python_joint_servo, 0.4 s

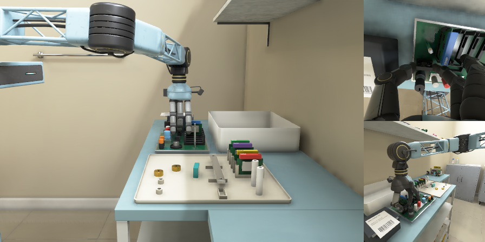R joints 13 92 82 93 87 -83 -21, 675 364 55, 0 -2 -100, 20 -98 2, 35, tips 0 -30 176, 30 95 176, 0 28 178, -30 95 176. Torso joints 599. Camera 830 -856 321, -12 97 -20, 99 12 0
arm.servo_j([0.232, 1.601, 1.428, 1.632, 1.524, -1.449, -0.364])
arm.gripper.move(0.035)
arm.move_thumb(0.000, -0.030, 0.176)
arm.move_index(0.030, 0.095, 0.176)
arm.move_middle(0.000, 0.028, 0.178)
arm.move_ring(-0.030, 0.095, 0.176)
torso.move(0.599)

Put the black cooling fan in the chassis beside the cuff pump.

arm.servo_j([0.231, 1.601, 1.427, 1.632, 1.525, -1.449, -0.336])
arm.gripper.move(0.036)
arm.move_thumb(0.000, -0.031, 0.176)
arm.move_index(0.030, 0.094, 0.176)
arm.move_middle(0.000, 0.029, 0.178)
